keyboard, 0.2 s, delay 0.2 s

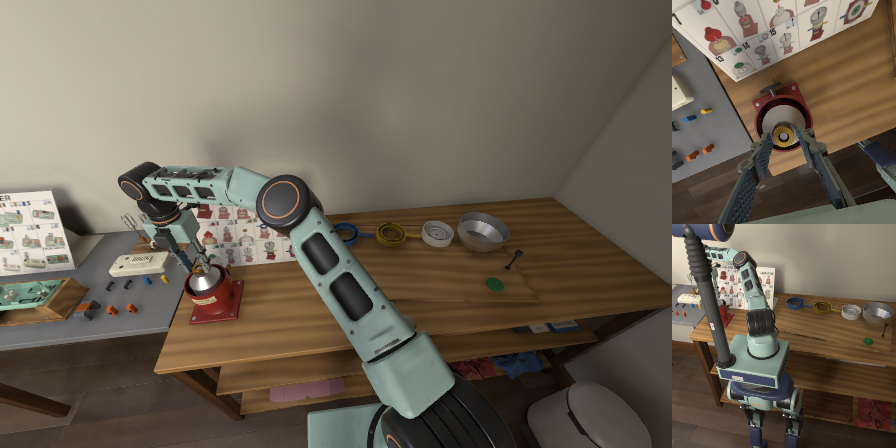R -403 559 442, 0 100 0, 100 0 -4, 43. Base. Camera 761, 0 67 74, 100 0 0

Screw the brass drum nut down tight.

> q2 x41
